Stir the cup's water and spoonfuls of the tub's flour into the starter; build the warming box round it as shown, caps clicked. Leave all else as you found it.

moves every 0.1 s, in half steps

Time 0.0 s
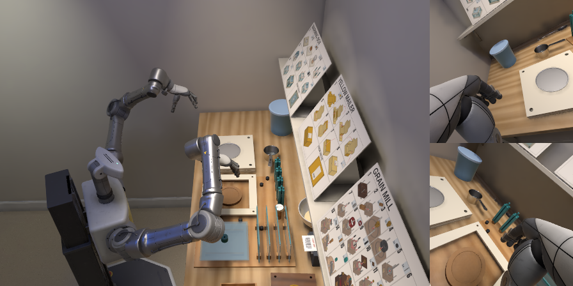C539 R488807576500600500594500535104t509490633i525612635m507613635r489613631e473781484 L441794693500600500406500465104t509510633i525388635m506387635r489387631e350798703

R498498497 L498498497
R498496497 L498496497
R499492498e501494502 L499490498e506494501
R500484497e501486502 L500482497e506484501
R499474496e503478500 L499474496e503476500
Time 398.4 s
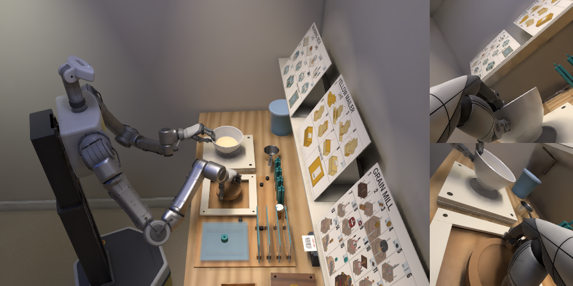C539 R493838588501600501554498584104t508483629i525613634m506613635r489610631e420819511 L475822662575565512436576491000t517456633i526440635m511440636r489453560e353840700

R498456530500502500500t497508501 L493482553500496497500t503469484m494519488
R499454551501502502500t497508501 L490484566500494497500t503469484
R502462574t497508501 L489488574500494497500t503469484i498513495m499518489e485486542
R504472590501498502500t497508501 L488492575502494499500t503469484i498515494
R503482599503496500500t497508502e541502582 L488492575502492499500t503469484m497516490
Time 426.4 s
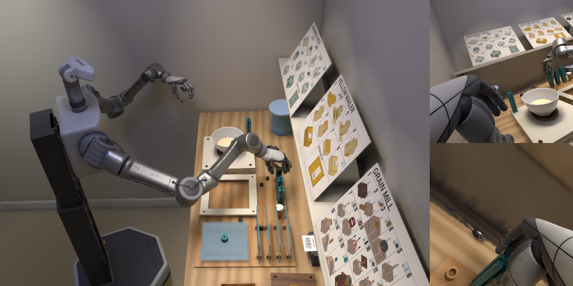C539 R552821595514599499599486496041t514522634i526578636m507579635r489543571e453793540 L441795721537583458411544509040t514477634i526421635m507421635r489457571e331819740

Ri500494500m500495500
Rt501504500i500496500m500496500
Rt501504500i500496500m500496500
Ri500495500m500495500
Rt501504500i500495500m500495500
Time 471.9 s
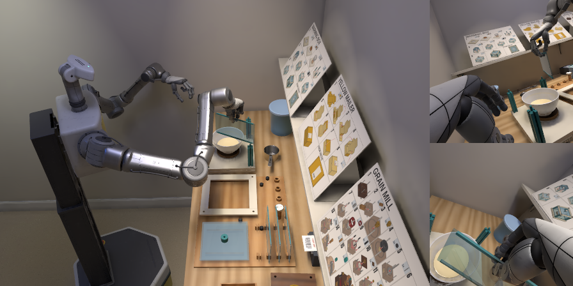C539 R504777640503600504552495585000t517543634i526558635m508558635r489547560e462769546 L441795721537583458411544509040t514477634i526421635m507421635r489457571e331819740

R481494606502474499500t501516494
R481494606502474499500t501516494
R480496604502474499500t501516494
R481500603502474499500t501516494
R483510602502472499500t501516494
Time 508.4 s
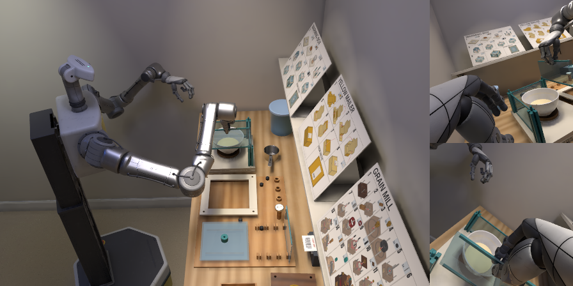C539 R495790636503600509503491600000t517542634i525557636m507557635r489547560e458774534 L441795721537583458411544509040t514477634i526421635m507421635r489457571e331819740

R499506498t501516494
R499504498t501516494
Rt501516494
Rt501516494
Rt501516494
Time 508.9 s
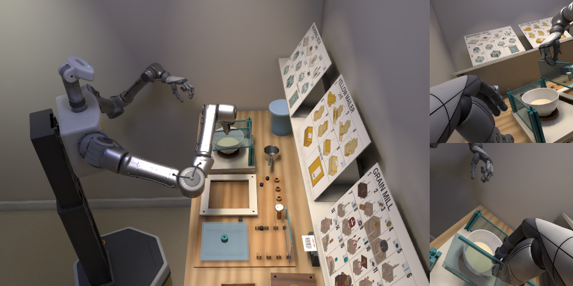C539 R495791636503600509503491600000t517542634i526557636m507557634r489547560e458775534 L441795721537583458411544509040t514477634i526421635m507421635r489457571e331819740

R498492497t501516494
R498484497t501516494
R499478498t501516494
R499478498t501516494
R499484498t501516494
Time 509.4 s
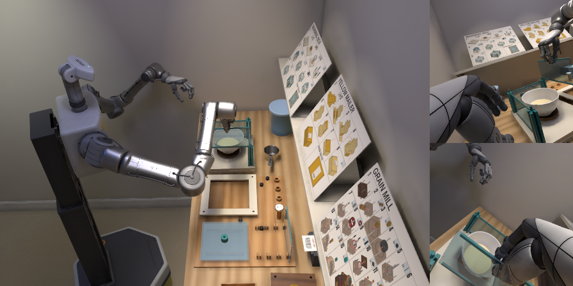C539 R495787636503600509503491600000t517542634i525557636m507557635r489547560e459773534 L441795721537583458411544509040t514477634i526421635m507421635r489457571e331819740

Rt501516494
R496496498t501516494
Rt500516494
Rt500515494
Rt500515494
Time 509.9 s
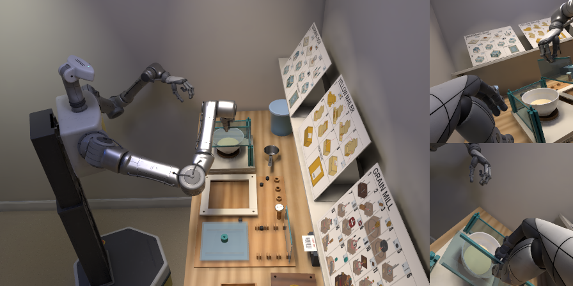C539 R495787636503600509503491600000t517542634i525557636m507557635r489547560e459772535 L441795721537583458411544509040t514477634i526421635m507421635r489457571e331819740

R500500497503498500500t500515494
R500504497504496502500t500516494i498491496
R500508497504496502500t500516495
R499510498t500516494
R499510498t500515494
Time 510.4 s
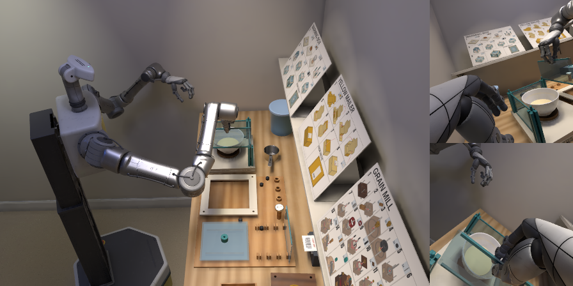C539 R496789636502599511501489599000t517542634i526557636m507557635r489547560e458774534 L441795721537583458411544509040t514477634i526421635m507421635r489457571e331819740

R499512498t500515494
R498510497t500515494
Rt500515494m499494497
Rt500515494
R497498500t500515494
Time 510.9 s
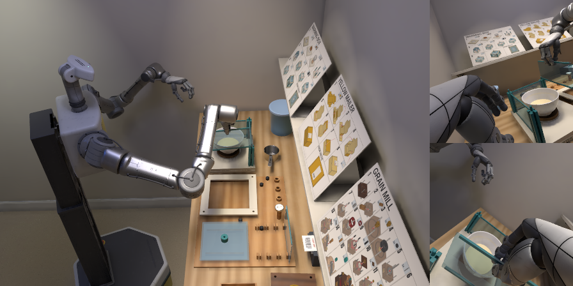C539 R496791636502599511501489599000t517542634i526557636m507557634r489547560e458775534 L441795721537583458411544509040t514477634i526421635m507421635r489457571e331819740

Rt500515495
Rt500515495
Rt500515495
R496490498t500515495
R496480498t500515495
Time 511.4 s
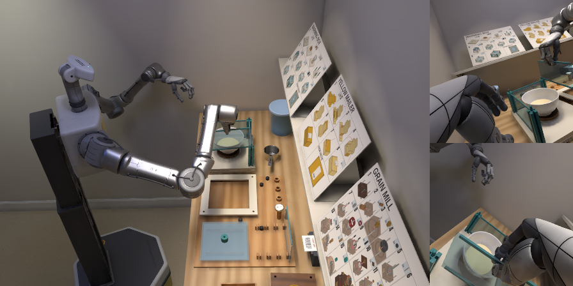C539 R495790636502599511501489599000t517542634i526557636m507557634r489547560e458775534 L441795721537583458411544509040t514477634i526421635m507421635r489457571e331819740

R496476498t500515494
R494478499t500515494
R496486498t500515494
Rt500515494
Rt500515494
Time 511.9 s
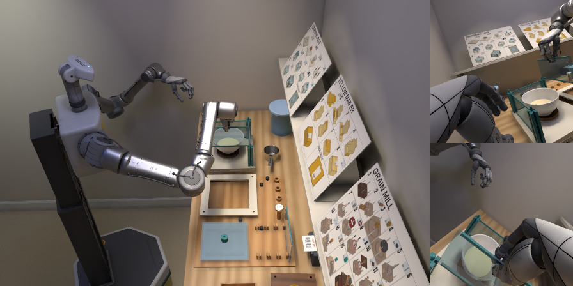C539 R495786636502599511501489599000t517542634i526557635m507557635r489547560e459773534 L441795721537583458411544509040t514477634i526421635m507421635r489457571e331819740

Rt500515494
Rt500515495
R493498498503498500500t499515495
R488498497504498499500t499515495
R485498497503498498500t499515494
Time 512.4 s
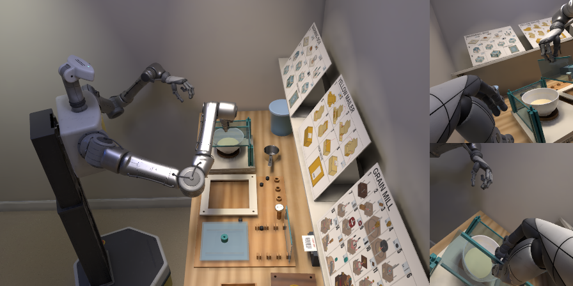C539 R494786636502599513500487599000t517542634i526557635m507557635r489547560e458774533 L441795721537583458411544509040t514477634i526421635m507421635r489457571e331819740

R488498497503498498500t499515494
Rt499516494
Rt499515494
Rt499515494
Rt499515494
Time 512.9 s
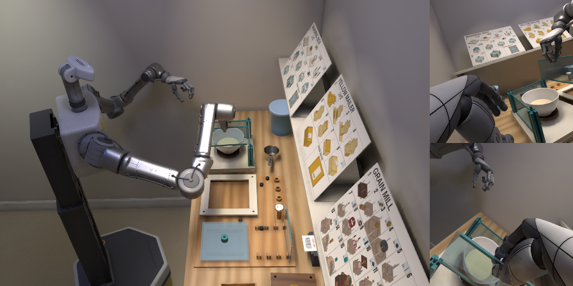C539 R493787636503599514499486599000t517542634i526557635m507557635r489547560e458774532 L441795721537583458411544509040t514477634i526421635m507421635r489457571e331819740

R496498498t499515494
R497502500497502500500t499515494
R497504500493506501500t499515494
R497504500493506501500t499515494
R497504500494504499500t499515494
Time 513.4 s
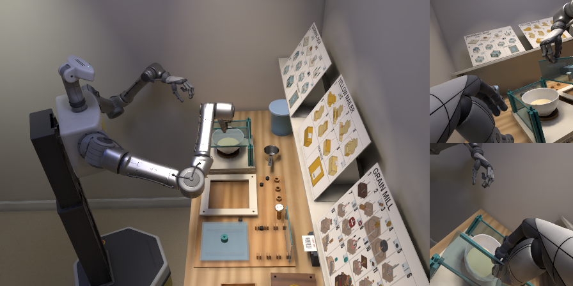C539 R492788636503599510502490599000t517542633i526557635m507557635r489547560e458774533 L441795721537583458411544509040t514477634i526421635m507421635r489457571e331819740

R499506498t499515495
R499508498t499515495
R498510497t499515495
R498510497t499516494
Rt499516494
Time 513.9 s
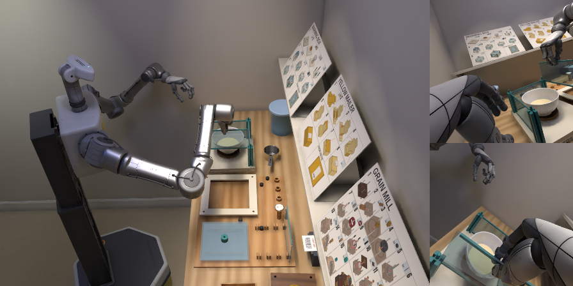C539 R493791636503600509503491600000t517542634i526557635m507557635r489547560e458775533 L441795721537583458411544509040t514477634i526421635m507421635r489457571e331819740

R497500500t499516494
Rt499515494
Rt499515494
R498498497t499515494
R498510497t499515494
